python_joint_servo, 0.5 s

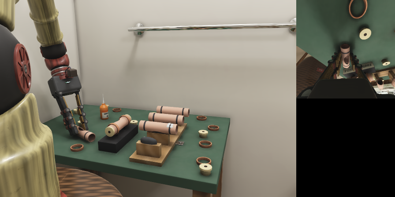R joints -10 30 30 79 -15 63 -23, 569 27 32, -31 -29 -91, 68 -73 1, 29. Torso joints 149. Camera -233 -183 336, 97 -3 -26, -4 -100 -2
arm.servo_j([-0.170, 0.516, 0.530, 1.377, -0.268, 1.098, -0.407])
arm.gripper.move(0.029)
torso.move(0.149)

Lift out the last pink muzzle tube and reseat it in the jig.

arm.servo_j([-0.167, 0.503, 0.527, 1.385, -0.266, 1.103, -0.414])
arm.gripper.move(0.021)
